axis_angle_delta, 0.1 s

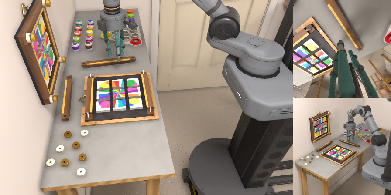R 563 -265 83, 0 3 -100, 20 -98 -3, 47. Camera 544 667 700, -9 -72 -69, -99 12 0

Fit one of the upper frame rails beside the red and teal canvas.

position: 3.0 -4.4 -0.8; rotation: -0.34 -0.07 -0.94 4.5
